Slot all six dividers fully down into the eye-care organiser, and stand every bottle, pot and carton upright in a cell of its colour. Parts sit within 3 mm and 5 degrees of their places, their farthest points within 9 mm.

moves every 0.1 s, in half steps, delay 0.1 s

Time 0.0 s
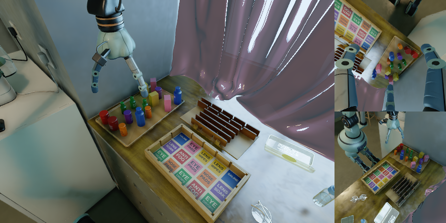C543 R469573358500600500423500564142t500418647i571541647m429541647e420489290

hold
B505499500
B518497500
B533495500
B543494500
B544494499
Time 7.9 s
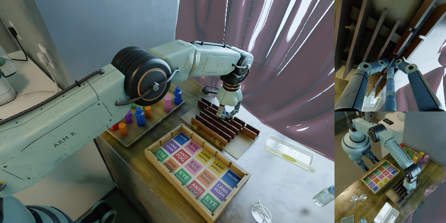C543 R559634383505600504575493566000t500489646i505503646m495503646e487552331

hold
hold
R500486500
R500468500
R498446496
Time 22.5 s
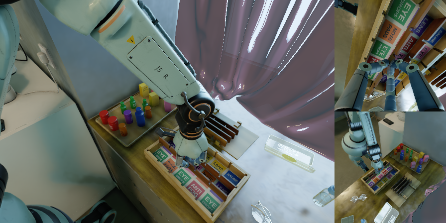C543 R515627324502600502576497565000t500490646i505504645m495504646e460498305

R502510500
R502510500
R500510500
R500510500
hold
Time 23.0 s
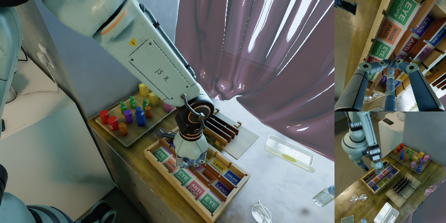C543 R515628324502600502576497565000t500490646i505504645m495504646e461499305

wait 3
R500504502t500516492i482489487m519488486
R500502502t500501500i499500500m501500500
R500500500t500498500i502501500m498501500
R500500500t500496499i503502499m497502499
R500492502496500504500t500490500i510505500m489505500
R500480502493500508500t500481500i516508501m484508501
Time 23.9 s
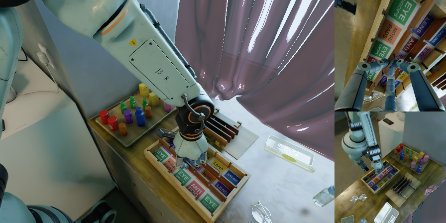C543 R516628324502600502576497565005t500486646i507506645m493506646e461499305

R494474500493500508500t500488500m485508500
R488474501493500508500t500495500i509505501m491505500
R480482503493498508500
R476492504493498508500i502501500
R480498503494500506500
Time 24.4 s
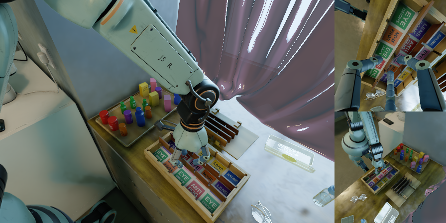C543 R513622325495600495575507565039t500472646i523514647m477514646e459498305

R488504501
R494510500
R498516500
R500520500
R500526498
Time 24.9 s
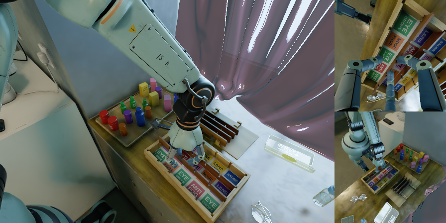C543 R509623325492599493575510565039t500472646i523513646m476514646e459498306

R500528498i501501501m499500501
R500528498
R500528498m497501502
R498528498i500501501m496501502
R498522498i500501501m495501502
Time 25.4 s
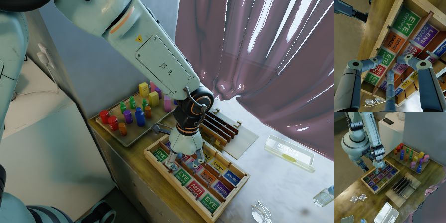C543 R510629325493599493575510565038t500472647i524513646m479514645e462501308

Ri501502502m496501502
Ri502502502m496502502
Rm496502503
R498510496i503503503m495502503
R498498498
R500484502t500506500i497499502m502499502
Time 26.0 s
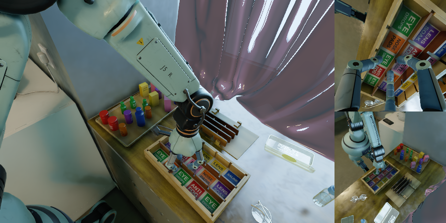C543 R510629325493600494575510565038t500472647i523514646m477514646e462501308

R511472513500500500500t500512500i490494500m510494500
R520468525i493495499m508496499
R533480546502500498500t500505500i493495499m508496499
R546494563502500496500t500503499i493496497m507496497
R555500575504500496500t500509496i486492493m514492493
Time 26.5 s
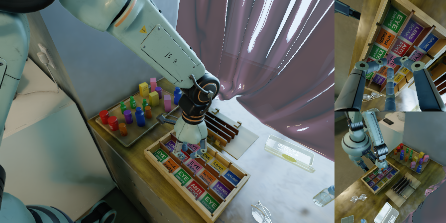C543 R515624333493600494575509565020t500483647i516509647m484509647e461501309

R559500580506500496500t500501500i499500500m501500500
R559500582506500496500m497502502
R559502580504500494500i506503503
R555502577504500494500t500498501
R551502571506500496500
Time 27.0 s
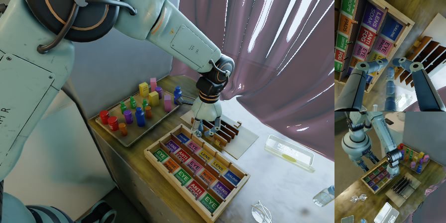C543 R531624355497600497575504566014t500485646i513508646m487508646e470512317

R539506552
R526514532502500496500
R513518517
R505516508
R500510502
